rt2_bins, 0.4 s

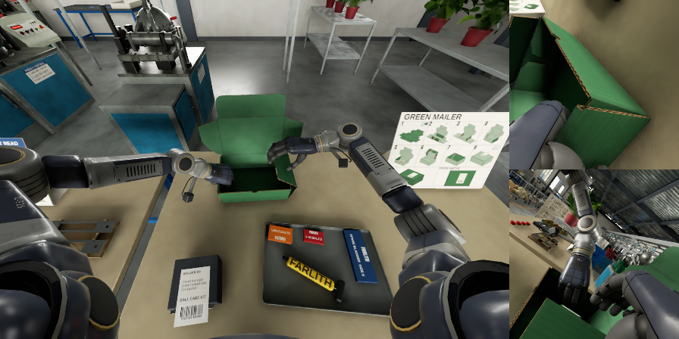R 521 -91 918, -1 54 -84, -1 84 54, 69, tips 16 4 124, 21 88 125, 4 88 125, -12 88 122, -27 87 110. L 515 129 799, 36 9 -93, -1 100 9, 4, tips 14 -33 123, 19 -51 124, 4 -51 124, -12 -52 120, -28 -51 109. Base. Head 0 50. Camera 110 0 1377, 64 0 -77, 0 -100 0

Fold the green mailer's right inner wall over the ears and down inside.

0 129 121 133 184 128 128 89 127 131 129 128 126 128 128 126 128 128 126 128 128 127 128 128 128 128 128 128 128 255 128 128 128 128 128 128 128 128 128 128 128 128 128 128 128 128 128 128 128 128
